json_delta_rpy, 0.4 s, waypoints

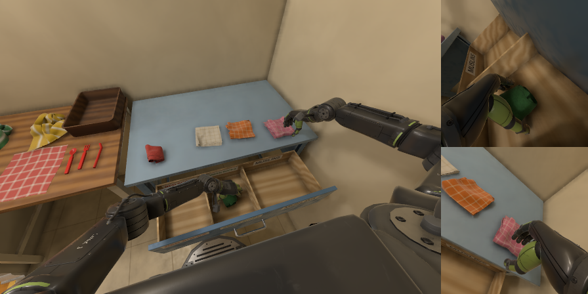R 507 -480 906, 0 1 -100, 100 1 0, 48, tips 15 15 124, 21 78 125, 4 78 125, -12 79 121, -27 81 109. L 353 -138 649, 0 1 -100, 1 100 1, 96, tips 15 10 123, 21 -104 125, 4 -104 125, -12 -105 121, -28 -103 103. Base. Head -15 52. Camera 95 -23 1434, 59 -16 -79, -26 -97 0

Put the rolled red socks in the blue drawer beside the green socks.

{"right": {"position": {"x": 0.0, "y": 0.1, "z": 0.1}, "thumb": {"thumb_x": 0.1, "thumb_y": -0.1, "thumb_z": 0.0}, "ring": {"ring_x": 0.0, "ring_y": 0.1, "ring_z": 0.0}, "little": {"little_x": 0.0, "little_y": 0.2, "little_z": -0.1}}, "left": {"position": {"x": 0.5, "y": 0.6, "z": 85.0}, "thumb": {"thumb_x": 0.0, "thumb_y": 0.1, "thumb_z": 0.0}, "index": {"index_x": 0.0, "index_y": -0.8, "index_z": 0.2}, "middle": {"middle_x": 0.1, "middle_y": -0.1, "middle_z": -0.1}, "ring": {"ring_x": 0.3, "ring_y": -0.1, "ring_z": -0.2}, "little": {"little_x": 0.1, "little_y": -0.2, "little_z": -0.1}}, "head": {"pan": -0.1, "tilt": 0.0}}
